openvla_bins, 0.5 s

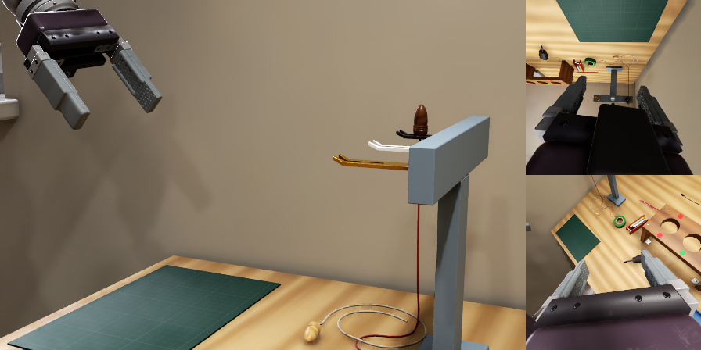R -221 -52 349, 56 64 53, 49 26 -83, 94. L -163 -77 740, 59 78 -22, 60 -24 76, 94. Base. Camera 1085, -1 -98 -19

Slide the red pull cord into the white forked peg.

131 129 129 128 128 129 255 131 129 128 128 128 129 255 181 131 104
